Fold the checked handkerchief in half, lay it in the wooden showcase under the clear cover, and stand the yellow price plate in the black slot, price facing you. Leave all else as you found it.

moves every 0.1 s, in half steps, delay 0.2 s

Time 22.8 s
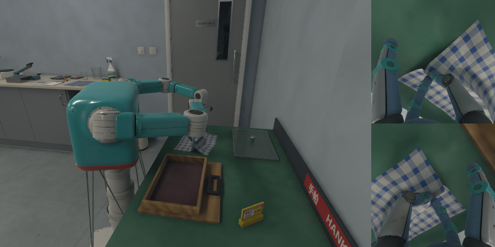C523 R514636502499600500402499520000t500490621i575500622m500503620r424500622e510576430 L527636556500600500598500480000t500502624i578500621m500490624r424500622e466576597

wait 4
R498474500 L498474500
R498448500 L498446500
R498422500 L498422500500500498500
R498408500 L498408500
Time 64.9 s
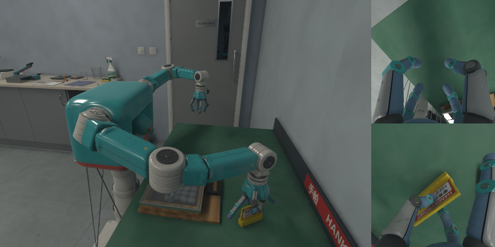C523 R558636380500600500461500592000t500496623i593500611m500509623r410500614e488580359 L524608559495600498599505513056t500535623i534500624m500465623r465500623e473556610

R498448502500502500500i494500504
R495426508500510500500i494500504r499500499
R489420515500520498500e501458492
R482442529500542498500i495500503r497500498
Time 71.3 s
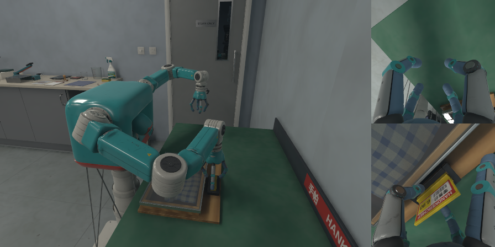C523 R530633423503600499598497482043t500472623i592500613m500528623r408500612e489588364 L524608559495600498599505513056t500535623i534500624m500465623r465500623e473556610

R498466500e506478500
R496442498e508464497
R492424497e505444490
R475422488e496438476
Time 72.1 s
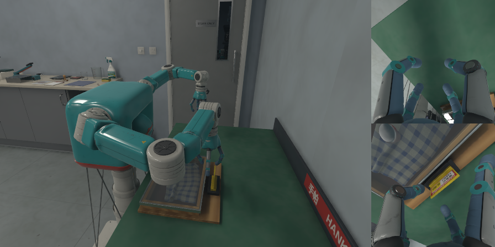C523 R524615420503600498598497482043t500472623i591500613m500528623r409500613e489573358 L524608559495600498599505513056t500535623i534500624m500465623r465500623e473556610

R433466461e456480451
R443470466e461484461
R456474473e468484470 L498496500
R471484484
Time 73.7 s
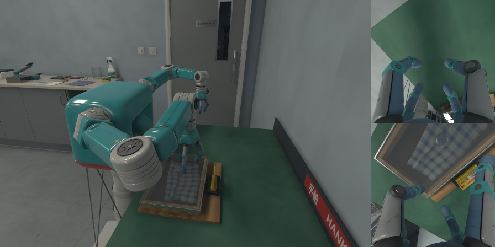C523 R503603407503600498598497482043t500472623i591500613m500528623r409500613e474563342 L524608559495600498599505513056t500535623i534500624m500465623r465500623e473556610

done
